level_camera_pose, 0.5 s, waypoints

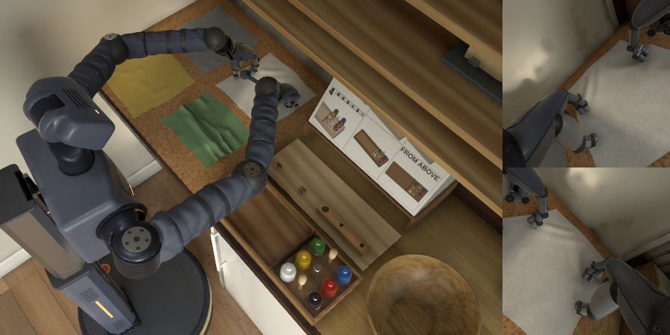R 97 1316 993, -3 100 -3, 64 4 77, 44, tips 14 18 124, 24 76 125, 6 78 125, -10 40 66, -21 39 59. L -24 1316 1142, -4 100 -2, -86 -4 -50, 44, tips 14 -18 124, 24 -76 125, 7 -78 125, -10 -40 66, -21 -39 59. Base. Camera 1332, 0 87 50, 100 0 0
R524829498497600497564504577044t500500500i500500500m500500500r500500500l500500500 L494829535496600498414496450044t500500500i500500500m500500500r500500500l500500500 B500500500

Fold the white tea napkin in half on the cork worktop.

R522830497497600496564505577043t500501500i500499500m500496500r500500499l499500500 L492829534496600497414495450043t500499500i500500501m500503500
